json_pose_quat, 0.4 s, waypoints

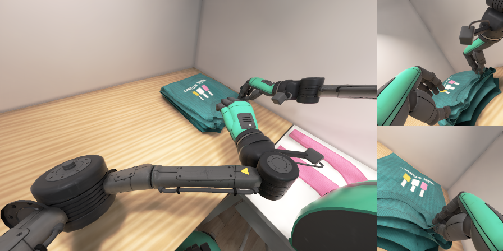R 550 -424 88, 41 10 -90, 88 21 43, 0, tips 13 40 125, 22 49 125, 4 50 126, -12 47 121, -28 49 110. L 421 -274 125, 66 -23 -71, -70 13 -70, 33, tips 15 -23 125, 21 -70 125, 4 -71 125, -13 -71 121, -27 -72 110. Base. Head -20 32. Camera 197 -31 379, 63 -29 -72, -33 -94 9
{"right": {"position": [0.550, -0.424, 0.088], "rotation": [0.134, 0.603, 0.767, 0.173], "gripper": 0.000, "thumb": [0.013, 0.040, 0.125], "index": [0.022, 0.049, 0.125], "middle": [0.004, 0.050, 0.126], "ring": [-0.012, 0.047, 0.121], "little": [-0.028, 0.049, 0.110]}, "left": {"position": [0.421, -0.274, 0.125], "rotation": [0.203, -0.576, 0.724, -0.320], "gripper": 0.033, "thumb": [0.015, -0.023, 0.125], "index": [0.021, -0.070, 0.125], "middle": [0.004, -0.071, 0.125], "ring": [-0.013, -0.071, 0.121], "little": [-0.027, -0.072, 0.110]}, "base": [0.000, 0.000, 0.000], "head": [-0.349, 0.558]}

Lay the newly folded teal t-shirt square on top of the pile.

{"right": {"position": [0.543, -0.426, 0.086], "rotation": [0.182, 0.594, 0.747, 0.235], "thumb": [0.018, 0.071, 0.110], "index": [0.019, 0.031, 0.117], "middle": [0.005, 0.040, 0.121], "little": [-0.028, 0.050, 0.110]}, "left": {"position": [0.422, -0.274, 0.125], "index": [0.021, -0.071, 0.126], "ring": [-0.012, -0.071, 0.121], "little": [-0.028, -0.072, 0.109]}}
